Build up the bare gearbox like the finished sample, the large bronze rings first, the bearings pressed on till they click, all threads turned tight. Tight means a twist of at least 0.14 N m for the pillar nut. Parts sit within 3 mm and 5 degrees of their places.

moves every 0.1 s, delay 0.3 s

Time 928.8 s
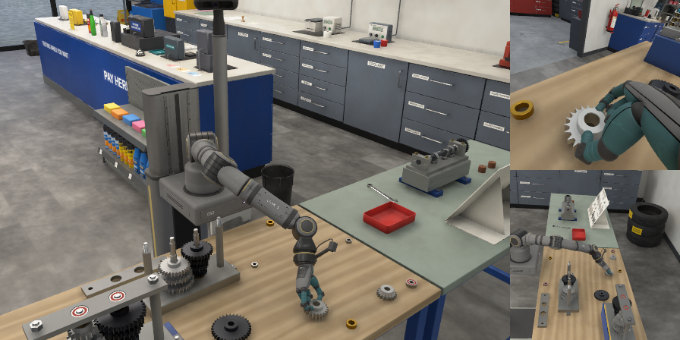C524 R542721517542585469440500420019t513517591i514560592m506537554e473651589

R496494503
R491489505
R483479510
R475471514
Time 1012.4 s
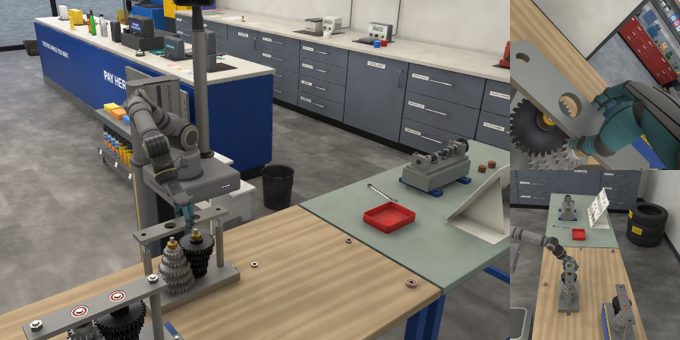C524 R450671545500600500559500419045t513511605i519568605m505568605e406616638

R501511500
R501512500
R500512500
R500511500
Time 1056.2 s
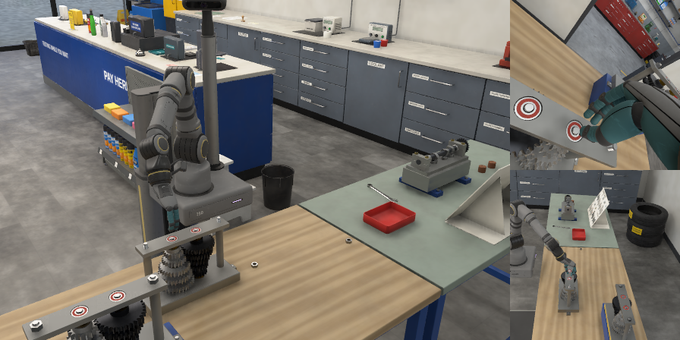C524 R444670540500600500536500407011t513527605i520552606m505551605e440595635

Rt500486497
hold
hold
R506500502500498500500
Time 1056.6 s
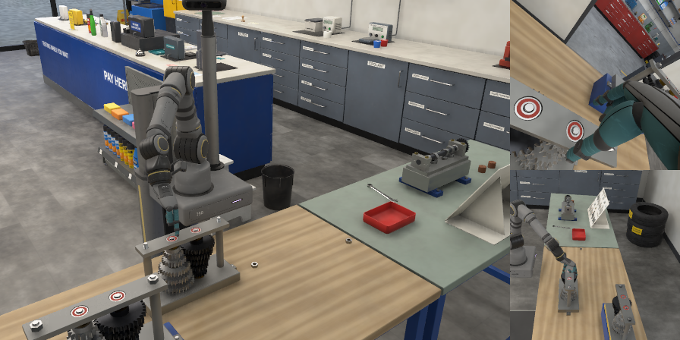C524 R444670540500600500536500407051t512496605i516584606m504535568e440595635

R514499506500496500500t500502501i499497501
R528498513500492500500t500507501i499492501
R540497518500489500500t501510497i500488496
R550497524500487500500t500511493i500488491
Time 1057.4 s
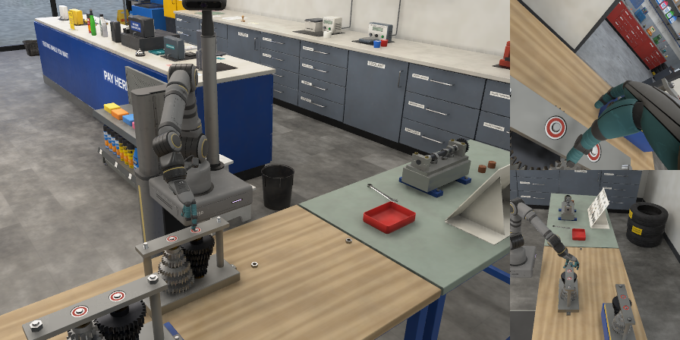C524 R457670546500600500548500412044t512499602i513575602m505537563e442594640

R558506527501484499500t499499488i501495500
R557512527500484499500t499506492i500497500
R556518526500484499500t500511495
R555522526500485500500t501510497
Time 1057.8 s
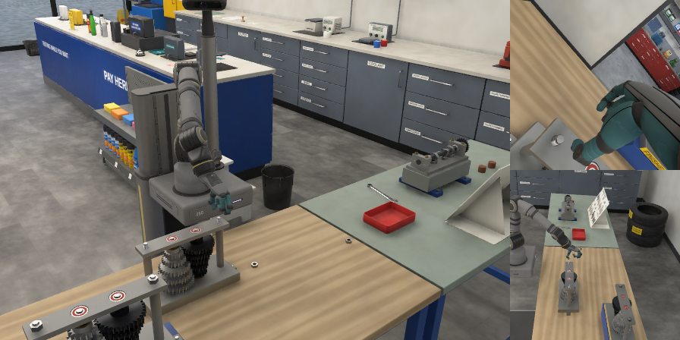C524 R478669557499600500564501423030t514507599i513564592m505537563e445593646

R555524526500485500500t500501500i501496499m500500499
R555525526500485500500t500507498i502489496m500500497
R555526526501485499500t500501500i500500499m500500499
R555526526501485499500t501502499i500501500
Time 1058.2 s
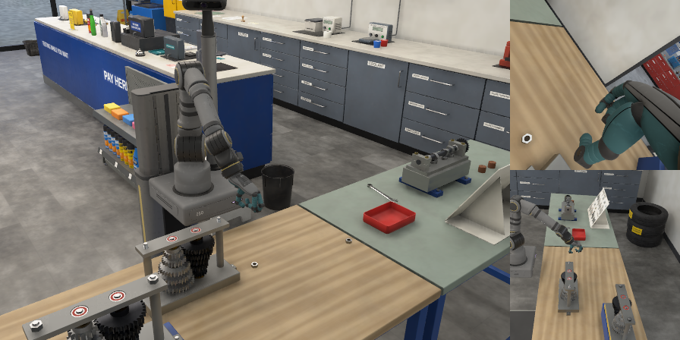C524 R498675566500600500578500437021t513515591i514561592m505537563e447593644

R555525526500484499500t501500500i499506502m500500501
R555525526500484499500m500500501
R555525526500485499500
R555525526500485500500
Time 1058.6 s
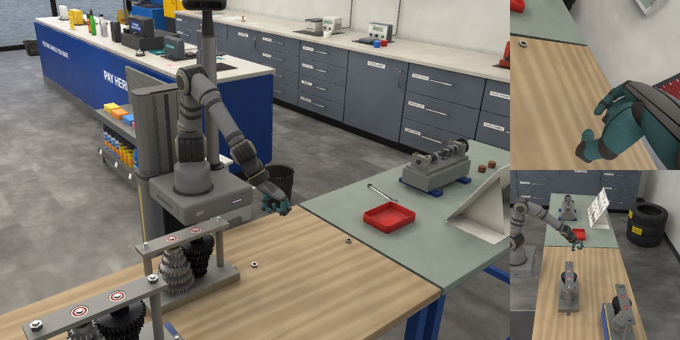C524 R518684576500600500588501453016t514518591i514557590m505537561e450595635

R555525526500485500500
R555526525500485499500
R554526525500485499500
R554525525500485499500
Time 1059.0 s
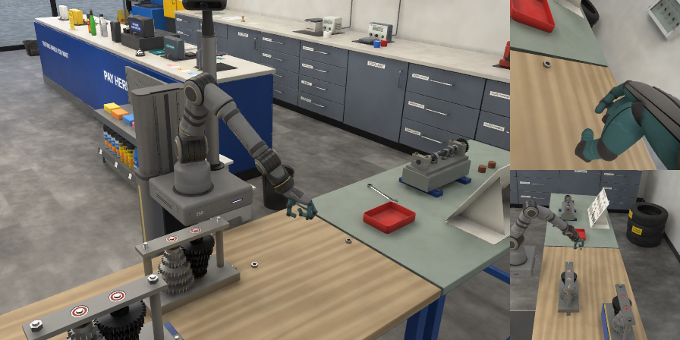C524 R538693586499600500596501471017t514519590i514560591m505537562e459600625

R554525526500485499500
R553524524500486499500
R549523523499487499500
R540519518499489499500
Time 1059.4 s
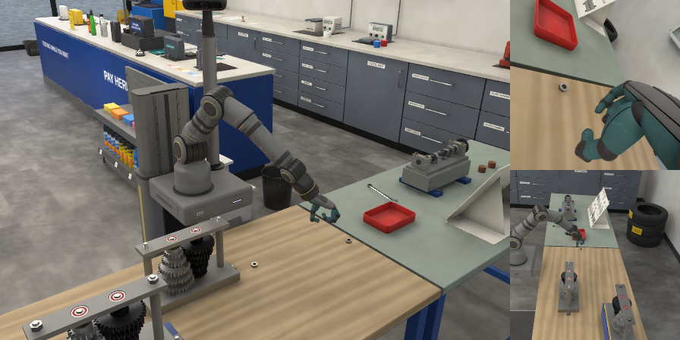C524 R558703596499600501599501490017t514519590i514560592m505537562e473610619

R529514513500492499500
R516507506500495499500
R507502502
hold
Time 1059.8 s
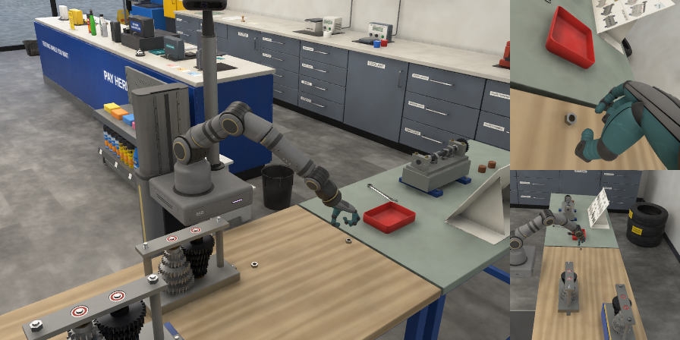C524 R576711605499600500600501507017t514519590i514560592m505537562e486622618

hold
hold
hold
hold
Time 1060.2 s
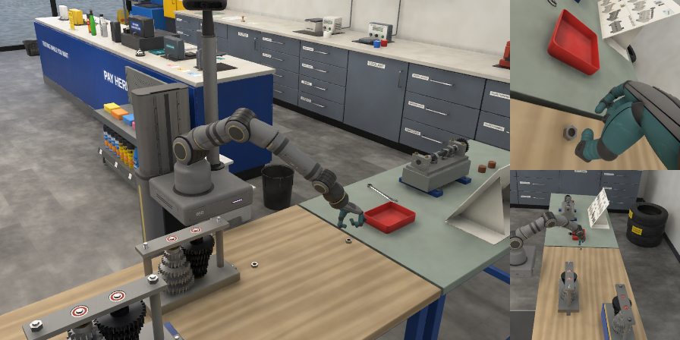C524 R580713606500600500599500511017t514519590i514560592m505537562e489626618

R499499499
R499498499
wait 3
R499504500
R498508500
R498516500
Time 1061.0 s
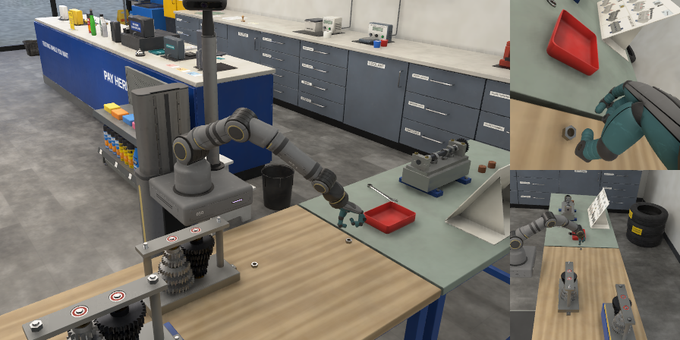C524 R580713606500600500599500511017t514519590i514560592m505537562e489626618

R498521499500499500500
R498525499
R498524499
R499521500
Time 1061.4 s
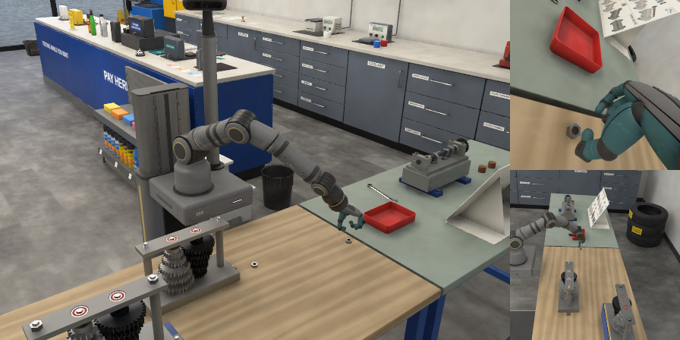C524 R580717606500600500599500511017t514519590i514560592m505537562e490627617

R499517500
R499511500
R499507500
hold
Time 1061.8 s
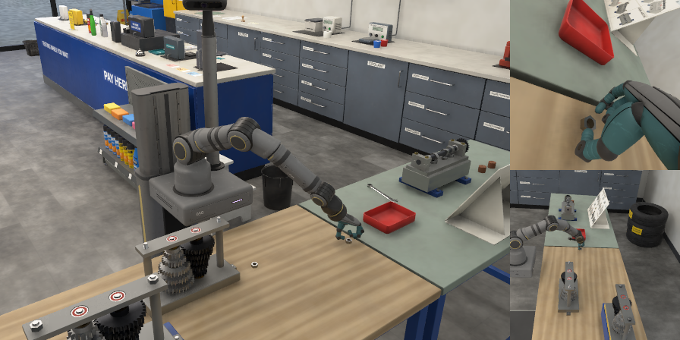C524 R580725606500600500599500512017t514519590i514560592m505537562e491633615

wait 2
Rt500505500i500496500
hold
Ri500496501
Ri500496501
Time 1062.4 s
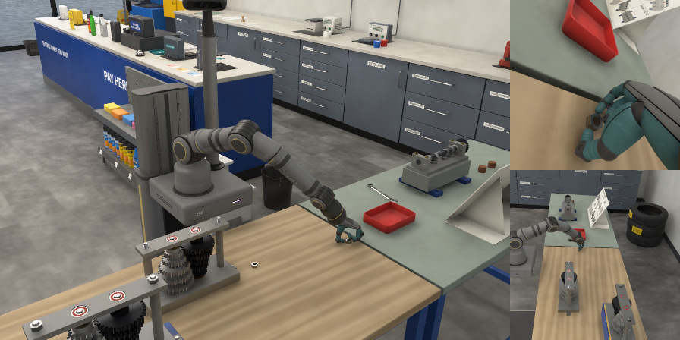C524 R580727606500600500599500512017t514519590i514560591m505537562e492635614

Ri500496501
Rt500502500i500495500
Rt500502500i500495500
Rt500499500i500499500
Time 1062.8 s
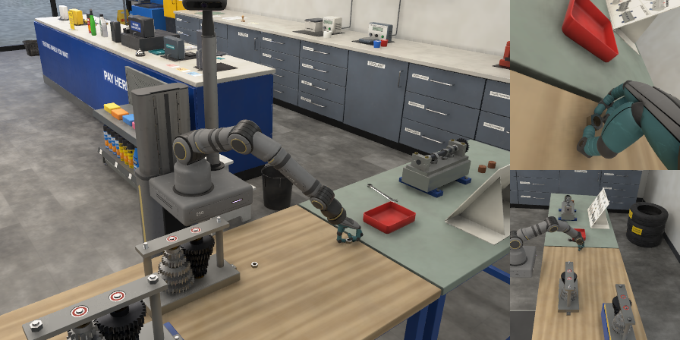C524 R580727606500600500599500512010t514523590i514556591m505537562e492635614

Rt500502499i500498499m500500499
Rt501504498i501496498m500500497
R499500499t501506498
R499497499t501506498i501494498m500500497
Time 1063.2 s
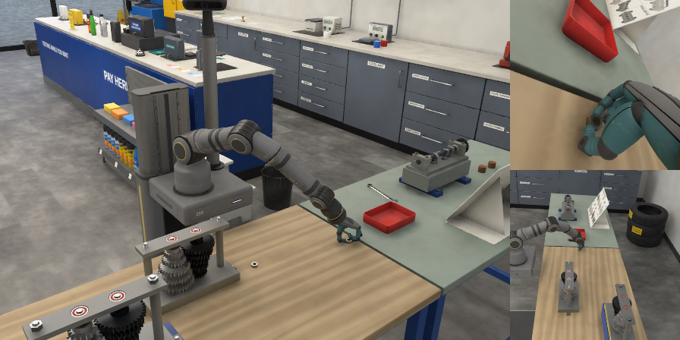C524 R580727606500600500599500512008t514524591i515553592m505537562e492635614

R499491498500499500500m500500497
R497482496500496500500
R494472491500492500500m500500497
R491462485500488500500
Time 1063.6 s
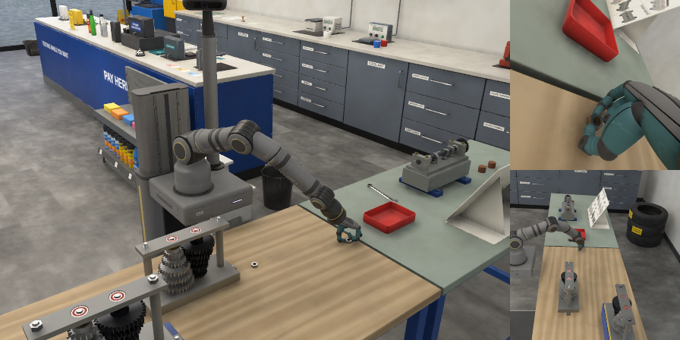C524 R579728606500600500599500512007t514525590i515552591m505537559e492635614

R488454480500484500500
R486449476500481500500m500500498
R485446474501479500500
R484445474501478500500
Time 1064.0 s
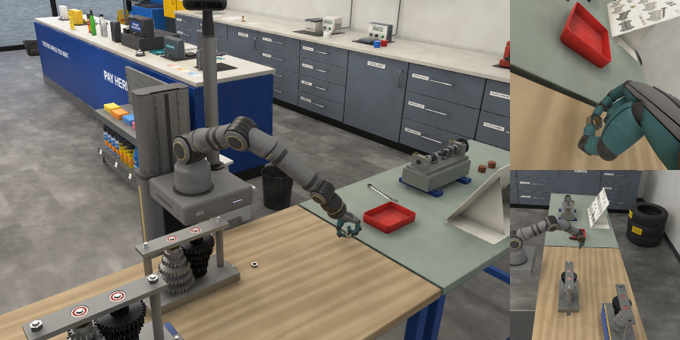C524 R578719604500600500598500520007t515525590i515552591m505537556e488631612

R483445474501478500500m500501498
R482446474500478500500
R479451476500478500500
R474459479500477501500
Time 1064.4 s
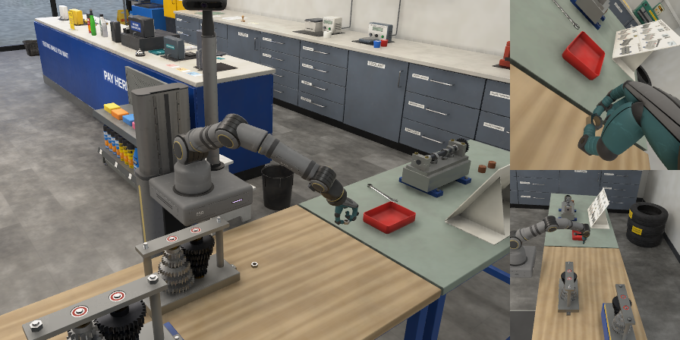C524 R573700595500600500590500544007t515525590i515552591m505537554e482628608

R467469482501477501500
R461479486501478501500
R456486489501478500500
R453489491500478500500
